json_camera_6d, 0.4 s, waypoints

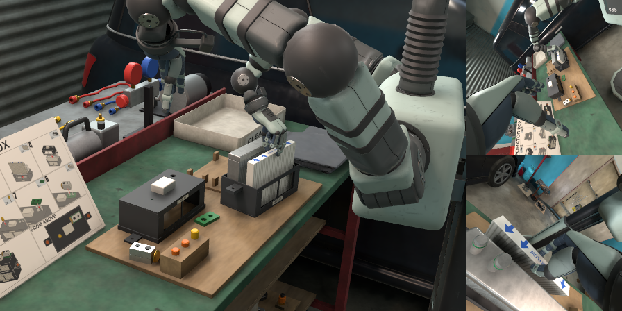R 107 -13 1738, -4 91 41, 80 28 -54, 12, tips 13 21 105, 13 53 106, 5 37 53, -9 36 47. L -103 -98 1096, -5 91 42, -12 41 -90, 81, tips 13 10 103, 18 -89 104, 3 -89 105, -11 -90 102. Camera 859, 6 -91 -41
{"right": {"position": [0.107, -0.013, 1.738], "rotation": [0.604, -0.307, 0.735, 0.796, 0.277, -0.539], "gripper": 0.012, "thumb": [0.013, 0.021, 0.105], "index": [0.013, 0.053, 0.106], "middle": [0.005, 0.037, 0.053], "ring": [-0.009, 0.036, 0.047]}, "left": {"position": [-0.103, -0.098, 1.096], "rotation": [0.992, 0.095, -0.088, -0.119, 0.410, -0.904], "gripper": 0.081, "thumb": [0.013, 0.010, 0.103], "index": [0.018, -0.089, 0.104], "middle": [0.003, -0.089, 0.105], "ring": [-0.011, -0.090, 0.102]}}

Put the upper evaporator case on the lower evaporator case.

{"right": {"position": [0.108, -0.031, 1.729], "rotation": [0.604, -0.308, 0.735, 0.796, 0.277, -0.539], "gripper": 0.017, "thumb": [0.013, 0.019, 0.105], "index": [0.013, 0.060, 0.105], "middle": [0.005, 0.036, 0.058], "ring": [-0.009, 0.035, 0.051]}, "left": {"position": [-0.102, -0.098, 1.096], "rotation": [0.992, 0.096, -0.088, -0.119, 0.410, -0.904], "gripper": 0.081, "thumb": [0.013, 0.010, 0.103], "index": [0.018, -0.089, 0.104], "middle": [0.003, -0.089, 0.105], "ring": [-0.011, -0.090, 0.102]}}
